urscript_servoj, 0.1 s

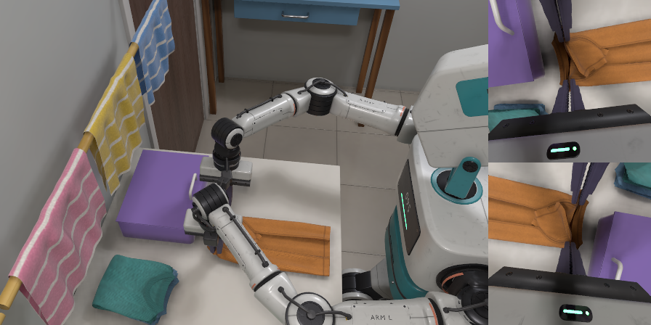R joints 93 21 -85 68 95 -88 -42, 572 -84 45, 4 17 -98, 100 -1 3, 2. L joints 89 11 -77 60 88 -92 -42, 576 32 46, 3 -17 -98, -100 1 -3, 6. Torso joints 202. Base. Camera 430 636 1054, 8 -67 -74, -99 -12 0
servoj([1.6243, 0.3645, -1.4806, 1.1862, 1.6658, -1.5418, -0.7399]) # right
rq_move(250) # right
servoj([1.5563, 0.1990, -1.3420, 1.0538, 1.5404, -1.6099, -0.7295]) # left
rq_move(243) # left
set_torso([0.202])
set_base([0.000, 0.000, 0.0000])

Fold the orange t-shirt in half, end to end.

servoj([1.6555, 0.3916, -1.4597, 1.2560, 1.6713, -1.5654, -0.6931]) # right
rq_move(252) # right
servoj([1.5789, 0.2425, -1.3189, 1.1592, 1.5421, -1.6293, -0.6677]) # left
rq_move(253) # left
set_base([0.000, 0.000, 0.0001])
